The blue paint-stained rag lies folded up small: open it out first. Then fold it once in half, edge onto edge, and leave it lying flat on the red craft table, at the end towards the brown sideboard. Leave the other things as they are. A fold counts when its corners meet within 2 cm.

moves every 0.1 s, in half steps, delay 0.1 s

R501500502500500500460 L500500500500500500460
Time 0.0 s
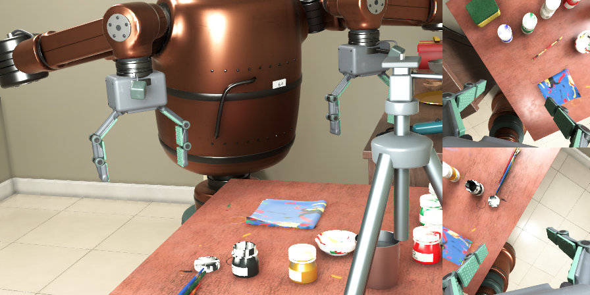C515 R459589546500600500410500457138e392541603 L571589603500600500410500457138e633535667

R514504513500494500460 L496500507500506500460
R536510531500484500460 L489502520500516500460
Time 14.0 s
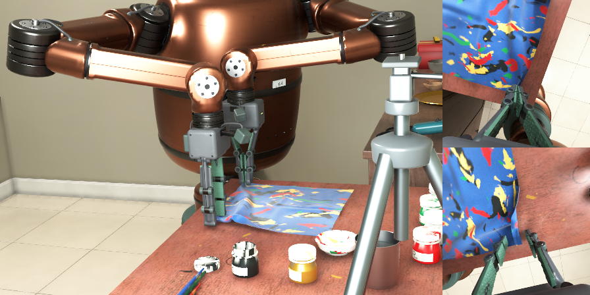C515 R488622581500600500468500405052e402534595 L506622636500600500405500533002e595546641

R495500489
R483502472
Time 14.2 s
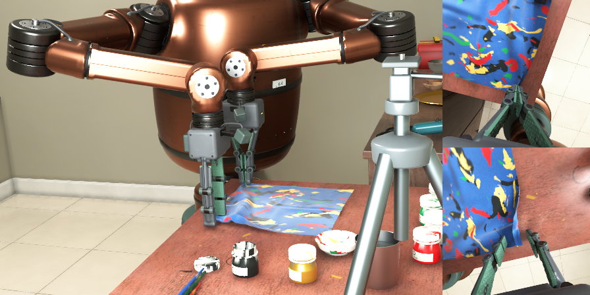C515 R488622581500600500468500405052e402534595 L506622636500600500405500533002e595546641

R472502454
R467502445
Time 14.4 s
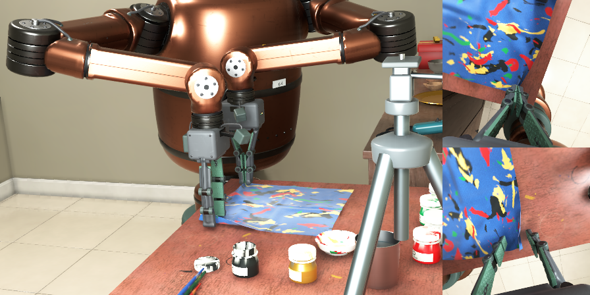C515 R488622579500600500468500405052e402534595 L506622636500600500405500533002e595546641

R466500441
R467500443 L500500500500500500526
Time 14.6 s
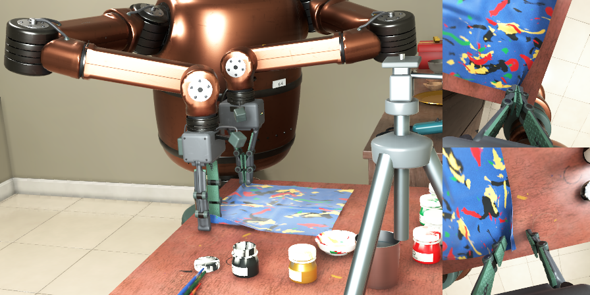C515 R485622575500600500468500405052e401533596 L506622635500600500405500533002e595546641

R472492454500490500500
R483484472498476501500
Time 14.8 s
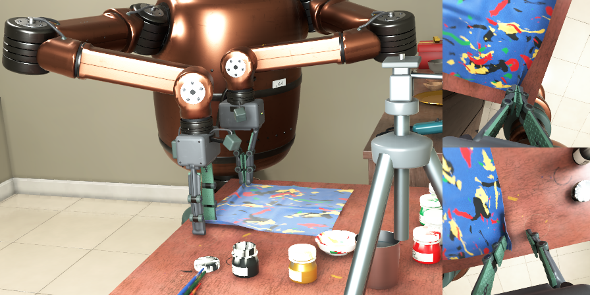C515 R482622570500600500468501405052e400533597 L506622635500600500405500532004e595546641

R497468484498462501500 L497500503
R510456493498452501469 L489500505
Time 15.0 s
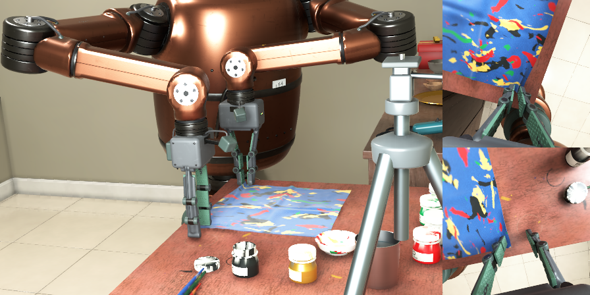C515 R480622567500600501472501404052e399532597 L506622635500600500405500533016e595546641

R526448495500450500500e516474491 L487492506
R541448492500448500500 L488480503
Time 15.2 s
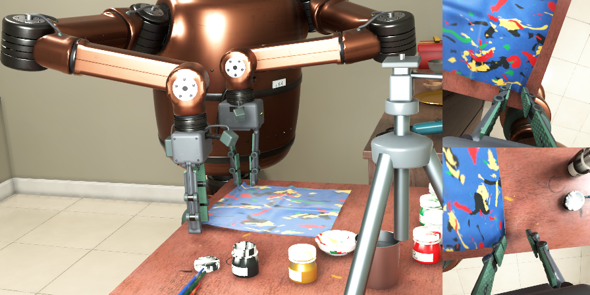C515 R481617566500600500487500401048e400530597 L505622636500600500405500532028e594546641

R556456492500448500500 L500462500
R569468492500448500500 L515446496500500500493
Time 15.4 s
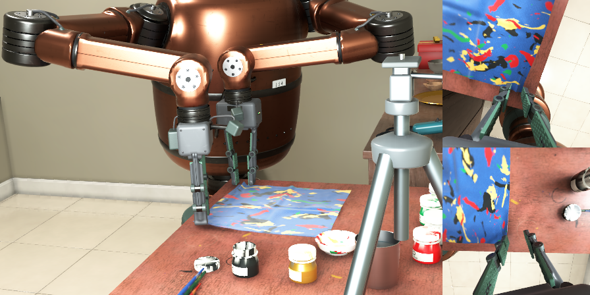C515 R483614566500600500498500400036e401529596 L505621636500600500405500533028e594545641

R576478495500450500500 L536442487
R578486496500450500500 L557446481
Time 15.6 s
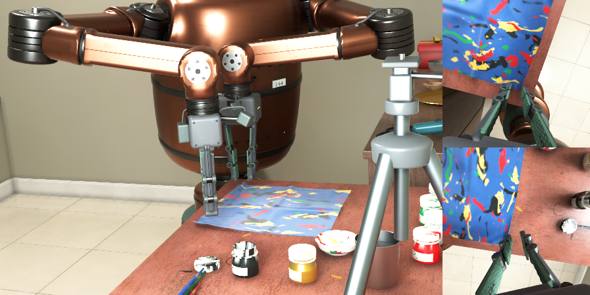C515 R490611565500600500516500401021e407529593 L506616636500600500405500532025e596541641

R580494495500448500500 L574460476
R580498495500448500500 L585474471
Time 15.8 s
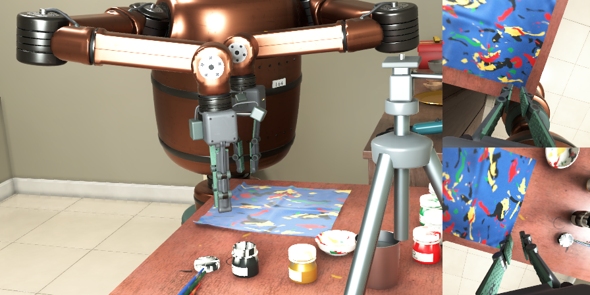C515 R494610564500600500526500404021e410530591 L509613635500600500405500533021e598540642

R579504493498448501500 L592488471
R577506494498450501500 L593498469500500500500
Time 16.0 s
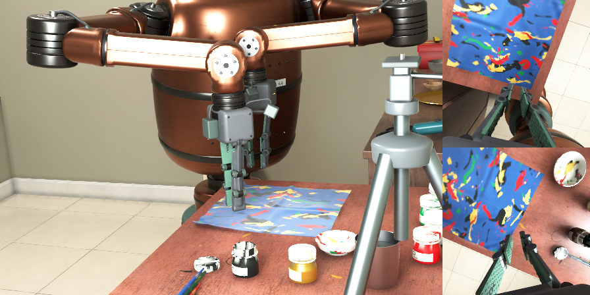C515 R501610564500600501540501408021e415531589 L515610632500600500405500532021e604538645

R578508496498450501500 L594504471
R580508495499448498500 L592508471
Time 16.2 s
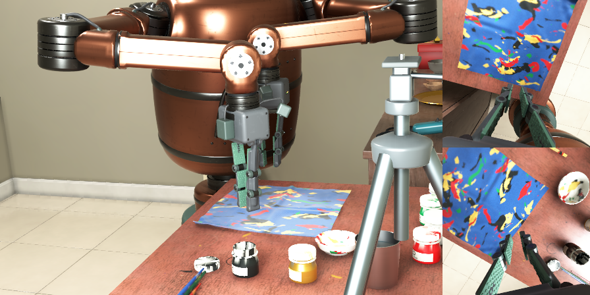C515 R508611563500600500556500417021e424533586 L525609629500600500405500533021e613537650

R580510495499448498500 L591512469
R577512494499448498500e575510484 L591514469
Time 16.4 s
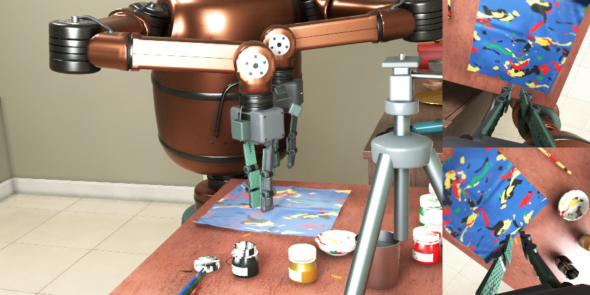C515 R515611563500600500567500426021e430535584 L532610627500600500405500533021e619537654

R576512495500450500500 L589516470
R571510494500450500500 L586514473
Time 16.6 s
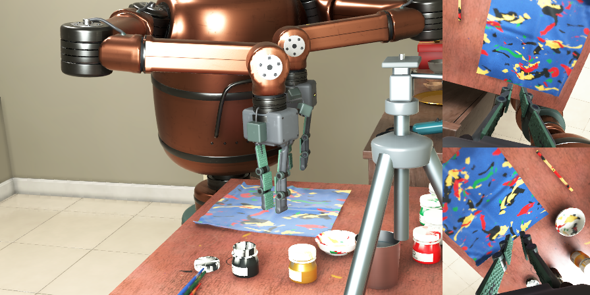C515 R521612562500600500577500436021e436536583 L539611624500600500405500532021e623537658

R562510497500450500500 L574512476
R549506496498448499500 L559510481e532494530
